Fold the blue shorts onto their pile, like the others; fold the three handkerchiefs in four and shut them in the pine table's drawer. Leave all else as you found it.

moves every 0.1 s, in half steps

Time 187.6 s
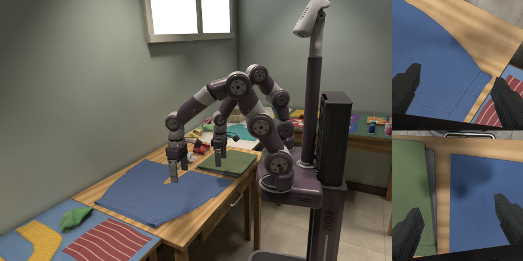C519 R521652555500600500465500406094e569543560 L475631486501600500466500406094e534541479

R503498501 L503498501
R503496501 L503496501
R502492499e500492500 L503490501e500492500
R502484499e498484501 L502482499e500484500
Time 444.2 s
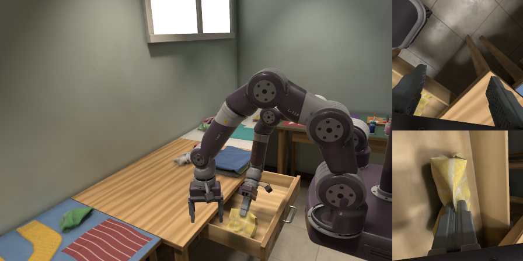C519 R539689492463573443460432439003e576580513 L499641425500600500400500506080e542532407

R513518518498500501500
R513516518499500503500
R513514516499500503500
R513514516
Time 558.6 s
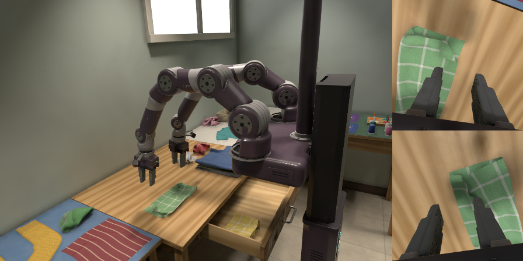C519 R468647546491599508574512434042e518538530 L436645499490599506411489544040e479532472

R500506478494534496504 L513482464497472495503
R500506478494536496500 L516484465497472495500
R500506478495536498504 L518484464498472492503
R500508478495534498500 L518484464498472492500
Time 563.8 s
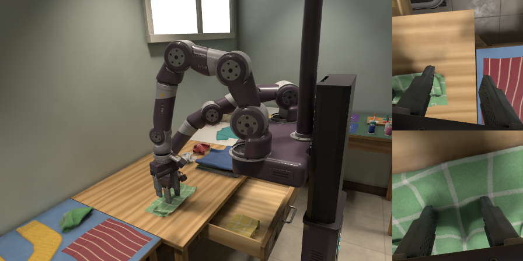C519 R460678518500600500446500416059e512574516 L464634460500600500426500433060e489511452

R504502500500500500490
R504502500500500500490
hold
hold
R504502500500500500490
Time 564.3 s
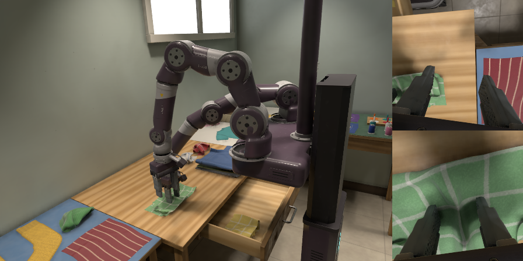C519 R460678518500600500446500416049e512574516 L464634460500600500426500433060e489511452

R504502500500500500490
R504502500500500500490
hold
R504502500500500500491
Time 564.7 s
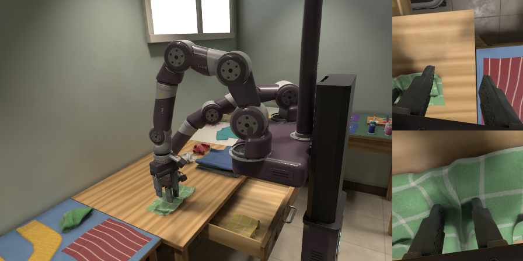C519 R460678518500600500446500416029e512574516 L464634460500600500426500433060e489511452

hold
hold
hold
R504502500500500500490
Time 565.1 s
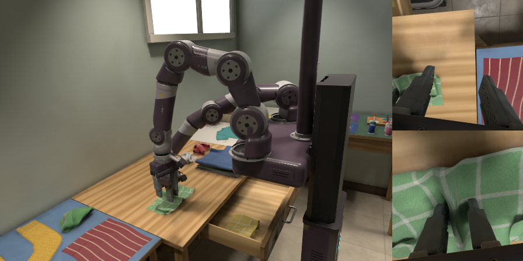C519 R460678518500600500446500416020e512574516 L464634460500600500426500433060e489511452

R504502500500500500490
hold
hold
R505502502500500500490
R505502502500500500490
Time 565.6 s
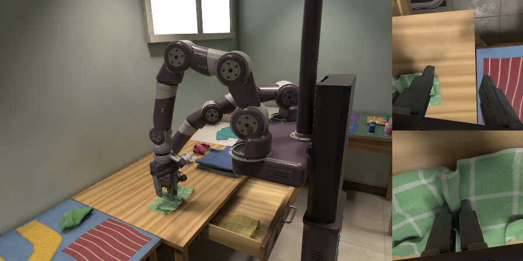C519 R460678518499600500446500416013e512574516 L464634460500600500426500433060e489511452

R504502500499500498494
R504502500499500498494
R505502502500500500494
hold
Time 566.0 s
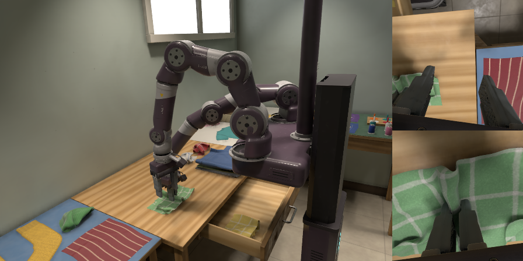C519 R460678518500600500446500416011e512574516 L464634460500600500426500433060e489511452

hold
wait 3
R504498500
R504492500
R503482501
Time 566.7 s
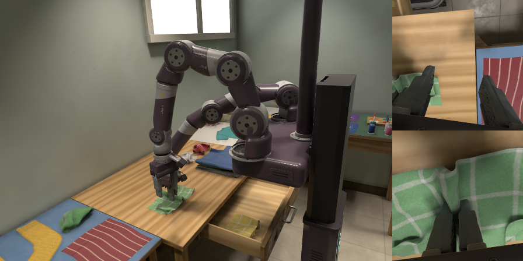C519 R460678518500600500446500416011e512573516 L464634460500600500426500433060e489511452

R503472501
R503466501
R504464500
R504462500
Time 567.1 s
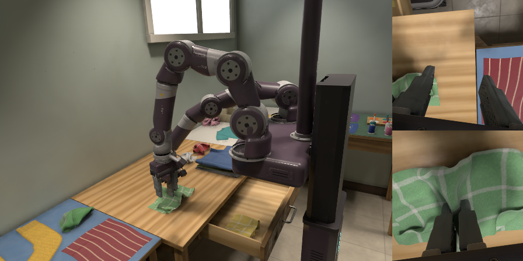C519 R460671518500600500446500416011e511566516 L464634460500600500426500433060e489511452

R503460501
R504458500
R506454499
R505450497
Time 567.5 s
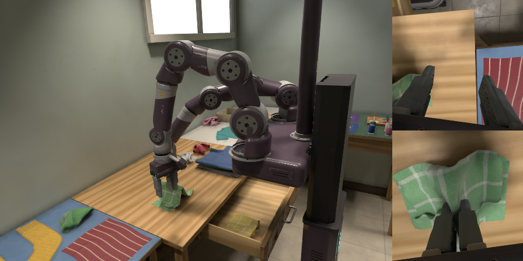C519 R461662517500600500446500416011e512557516 L464634460500600500426500433060e489511452

R505448497
R508446498
R508444498
R508440498
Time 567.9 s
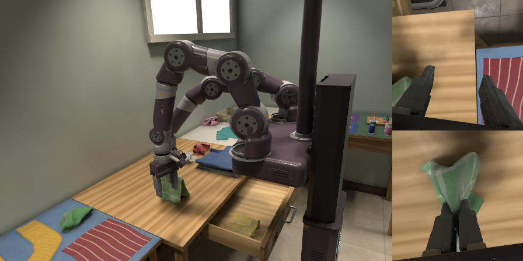C519 R461651517500600500446500416011e513546516 L464634460500600500426500433060e489511452

R509438496
R509442496
R510448497
R506460499
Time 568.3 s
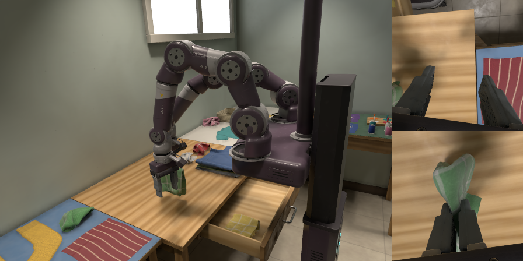C519 R463639516500600500446500416011e516535515 L464634460500600500426500433060e489511452

R504470498
R504484500
hold
hold
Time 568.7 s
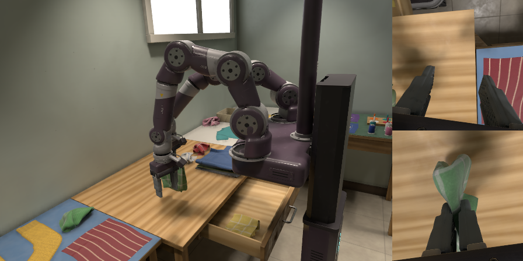C519 R463635516500600500446500416011e517533515 L464634460500600500426500433060e489511452

hold
hold
hold
hold
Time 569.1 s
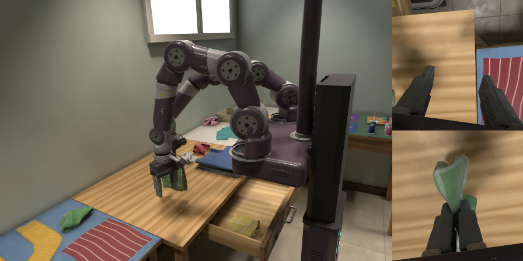C519 R463635516500600500446500416011e517533515 L464634460500600500426500433060e489511452

hold
hold
hold
hold
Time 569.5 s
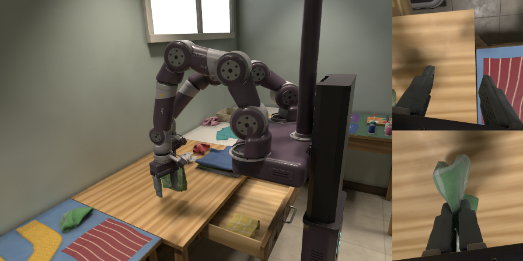C519 R463635516500600500446500416011e517533515 L464634460500600500426500433060e489511452

hold
hold
hold
hold
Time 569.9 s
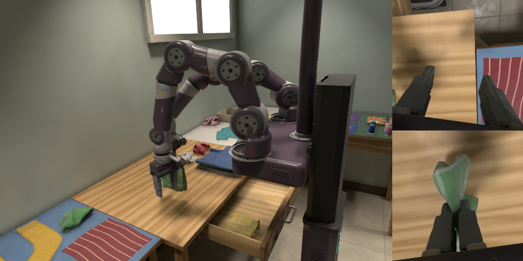C519 R463635516500600500446500416011e517533515 L464634460500600500426500433060e489511452

hold
hold
B498499500
B492496500
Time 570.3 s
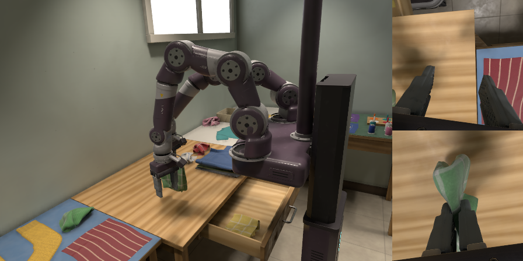C519 R463635516500600500446500416011e517533515 L464634460500600500426500433060e489511452

B482490501
R509496500 B472485501
B464480501
B456476501
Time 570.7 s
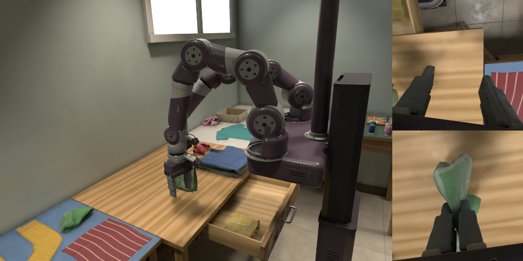C519 R479635514500600500446500416011e530532514 L480633458500600500426500433060e502511451

B450473502
B446471502
B443470502
B442469502
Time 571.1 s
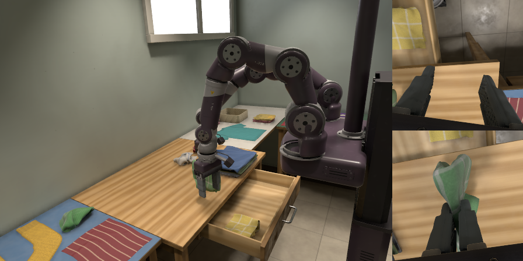C519 R506635511500600500447500415011e556533511 L507634455500600500426500432060e528511448

B444469502
B447471501
B451474501
B456477502
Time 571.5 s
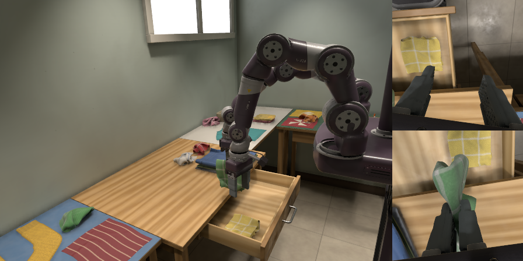C519 R529635509500600500447500415011e582533509 L530633453500600500427500432060e555511445

B464481502
B473485501
B483490500
B493496500
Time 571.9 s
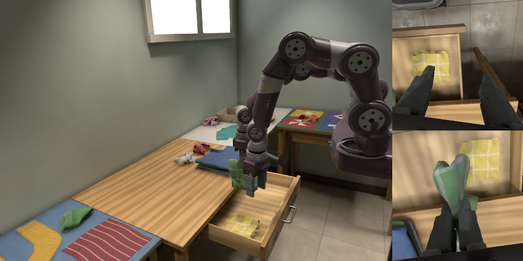C519 R544635507500600500447500415011e596533507 L545633451500600500427500432060e569511444

hold
hold
hold
hold
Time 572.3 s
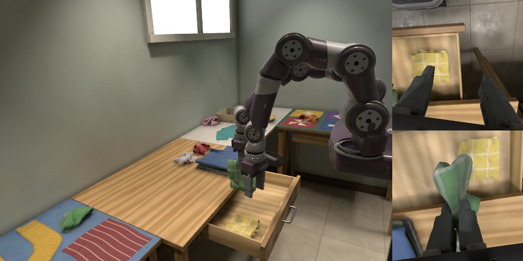C519 R542635507500600500447500415011e596533507 L544634451500600500427500432060e569511444

hold
hold
hold
hold
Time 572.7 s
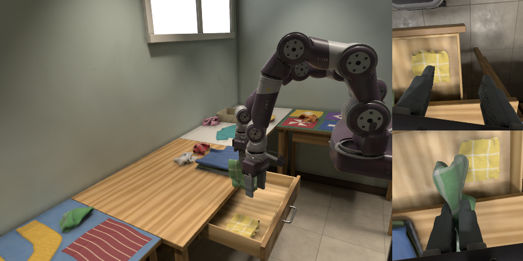C519 R543635507500600500447500415011e597533507 L544634451500600500427500432060e569511444

hold
hold
R504502500 L504502500
R504514500e500518500 L504514500e500518500
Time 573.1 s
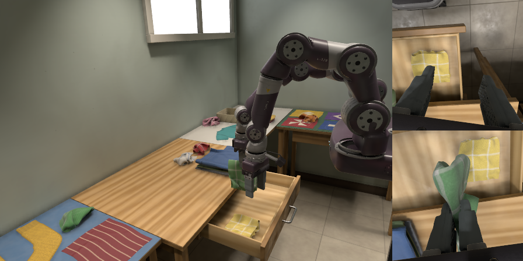C519 R543636507500600500447500415011e596533507 L544634451500600500427500432060e569512444

R503530501e500534500 L503530501e500534500
R501544502e498546501 L501544502e496546502
R501550502e496550500 L501550502e493550504
R503546501e498546501 L503546501e496546502
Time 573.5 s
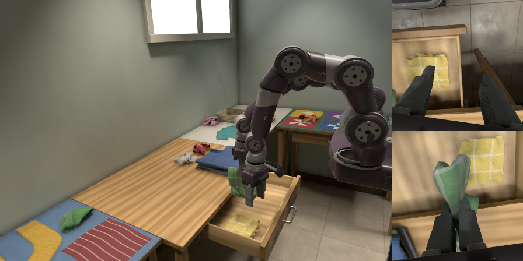C519 R542646507500600500447500415011e596542507 L544645451500600500427500432060e568521444

R504538500e500540500 L504538500e500540500
R504536500e500540500 L504536500e500538500
R504536500e500542500 L503536501e500540500
R503538501e500542500 L500538500e500542500
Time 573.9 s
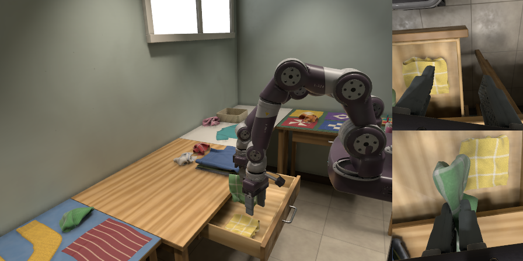C519 R543655507500600500447500415011e596551507 L544653451500600500427500432060e568530444

R500532500e500538500 L500532500e504536498
R502518499e503526501 L503518501e506524499
hold
hold
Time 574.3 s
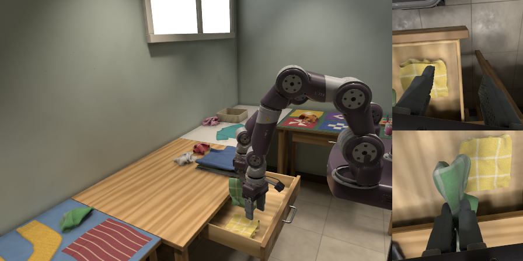C519 R543658507500600500447500415011e597556507 L544657451500600500427500432060e570535444

hold
R501500502
hold
hold
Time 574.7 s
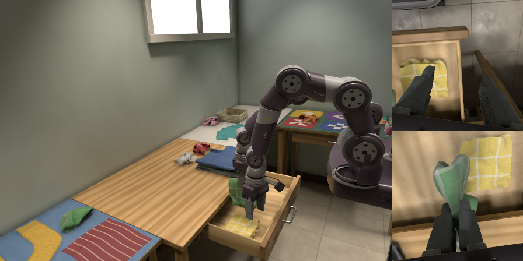C519 R542658507500600500447500415011e597556507 L544657451500600500427500432060e569535444

hold
hold
hold
hold
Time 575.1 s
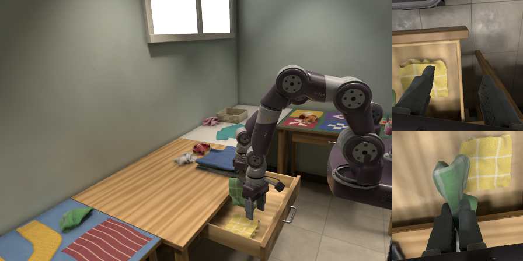C519 R543658507500600500447500415011e597556507 L544657451500600500427500432060e569535444

hold
R508500503495500503500
R513500507490500507500
R518502513483502511500
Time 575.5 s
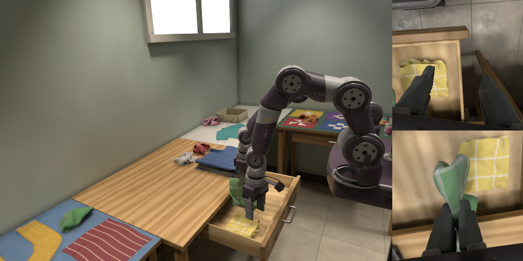C519 R544659508496600495447494415011e598555509 L544657451500600500427500432060e569535444

R521504514478502513500
R521508514478500513500
R519510515478500513500
R517512512476502514500
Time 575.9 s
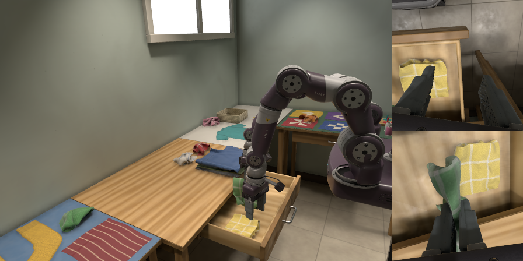C519 R548661511486597478448474418009e601553516 L544657451500600500427500432060e569535444

R516514510476502514500
R514518506478500513500
R513520504478500513500
R513526503477500516500
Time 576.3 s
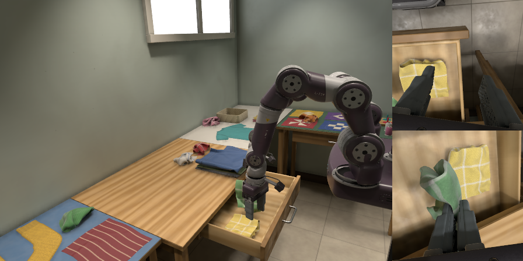C519 R550665512478591464451458424008e604557523 L544657451500600500427500432060e569535444

R511530504477500516500
R509530504477500516500
R508530507479500515500
R511530513485500510500
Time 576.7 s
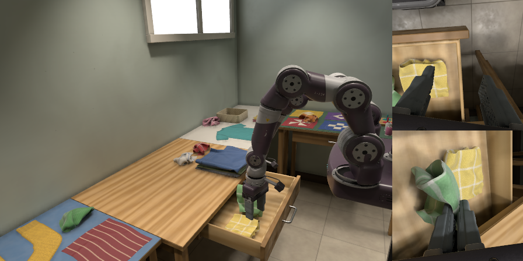C519 R552673514467579449457439433008e606567530 L544657451500600500427500432060e569535444

R515532517491500504500
R516534519494500505500
R517534521496502504500
R516532523495502503500
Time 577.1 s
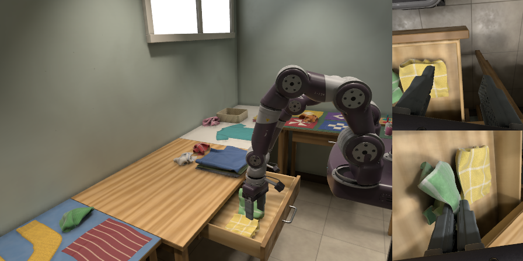C519 R555680518465576445459435436008e607575535 L544657451500600500427500432060e569535444

R517530525495500503500
R517530525497500504500
R517528525499500503500
R517526525498500501500
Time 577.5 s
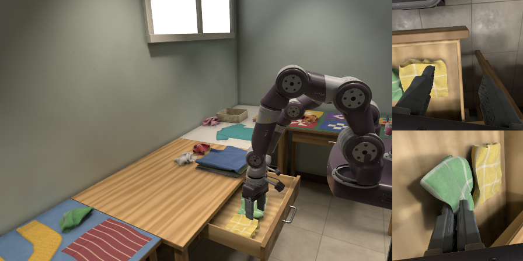C519 R559687524464573443460432438008e609583540 L544657451500600500427500432060e569535444

R519526524498500501500
R516524523497500504500
R516522523
R517522525498502501500
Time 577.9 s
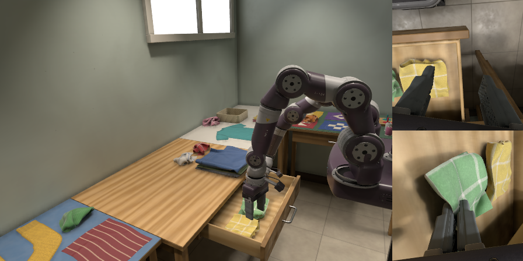C519 R562693529462572441461430440008e611589545 L544657451500600500427500432060e569535444

R517520525
R515516521499500503500
R512514514
R504512504500500500500
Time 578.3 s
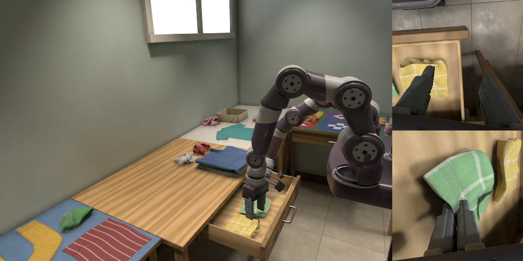C519 R565697533462571440462429441008e614594548 L544657451500600500427500432060e569535444

R498510496
R494506487
R492504484
R492502484
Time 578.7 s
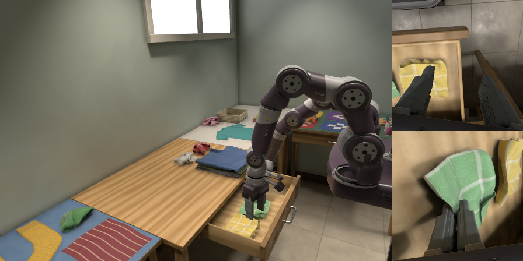C519 R563698531462571440462429441008e613596547 L544657451500600500427500432060e569535444

R494500487
hold
R501500497
hold
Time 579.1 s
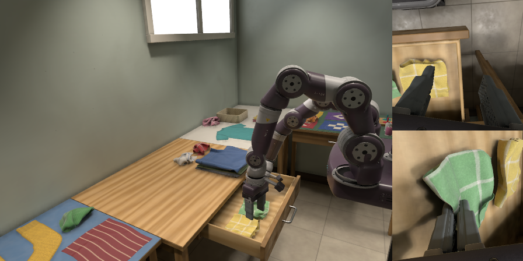C519 R562699529462571441462429441008e612596546 L544657451500600500427500432060e569535444

R502498499
hold
L503498501500500500496
L504500518501504502500
L506504539503508501491
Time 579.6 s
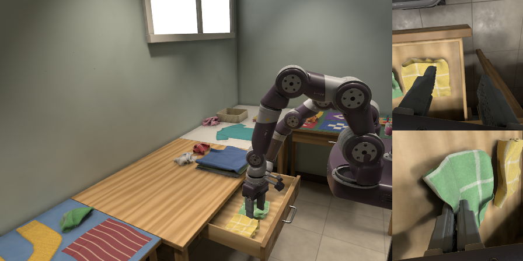C519 R562699529462571441462429441008e612596546 L545657453500600500426500433056e570535445

L511508562503512501500
L513510579505514502491
L515512584505516502500
L514514582505518502492
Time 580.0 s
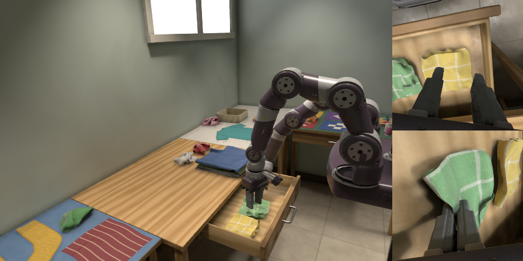C519 R562699529462571441462429441008e612596546 L547660471499600503419501442030e571538455

L514516578507518501500
L513518574507516501491
L513518572507516501500
L514520569507518501491
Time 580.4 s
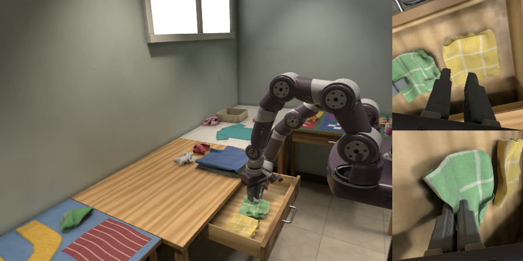C519 R562699529462571441462429441008e612596546 L550664487499600507412502453012e572543464

L513520563505518502500
L513520558505516502500
L515522557507514501500
L516526555508512503496
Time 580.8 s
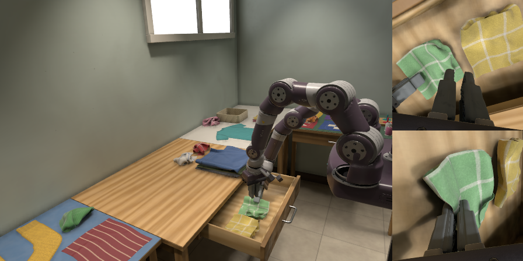C519 R562699529462571441462429441008e612596546 L552670500499599510407503463006e574549472

L517528552508510503500
L517530552507510501500
L516532550505510502500
L514536547506508504500
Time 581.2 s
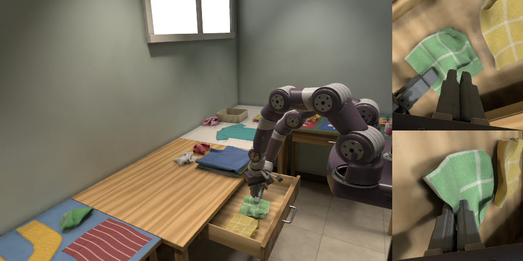C519 R562699529462571441462429441008e612596546 L556677511498599514404502470006e576556479

L514536542508508503500
L513536536508510503494
L510534529508510503500
L505532524506508504500
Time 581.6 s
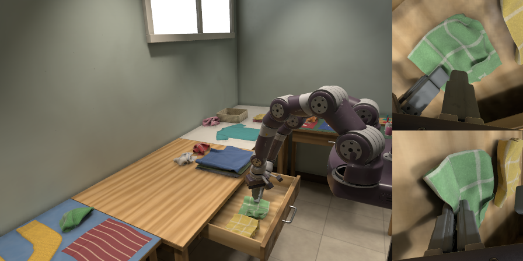C519 R562699529462571441462429441008e612596546 L558685519497598519403502477000e578565482

L504532516505506502500
L500530509
L498528505
L500528504
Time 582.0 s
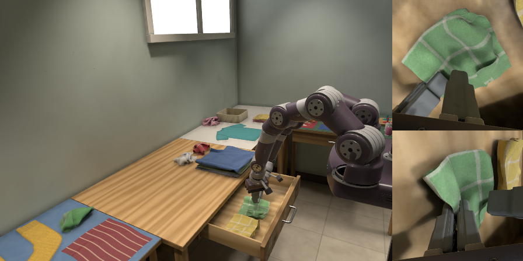C519 R562699529462571441462429441008e612596546 L558692521498598520402502479000e579573483

L501524502
L500520500
L500514500
L502510499
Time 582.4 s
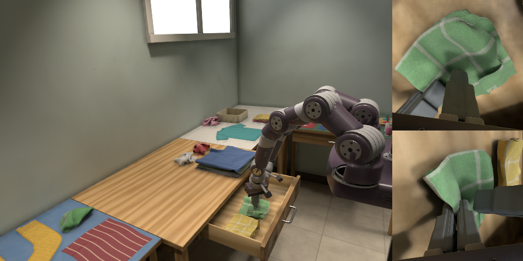C519 R562699529462571441462429441008e612596546 L558696521498598521402502479000e578578484

hold
hold
hold
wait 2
L498500496
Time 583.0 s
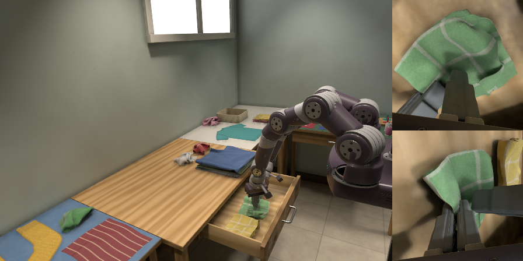C519 R562699529462571440462429441008e612596546 L558697522497598521402502479000e578579484

hold
L501498497
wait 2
L501504497
L499510498
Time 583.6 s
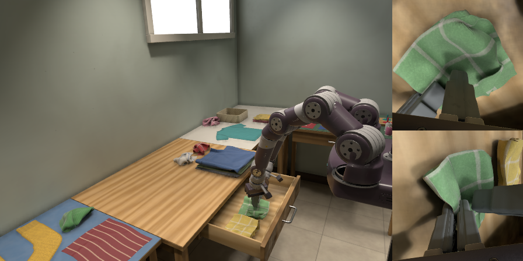C519 R562699529462571441462429441008e612596546 L558698521497598521402502479000e578579484

L496516497
L495516498
L492510497501500502500
L487502496502500504500
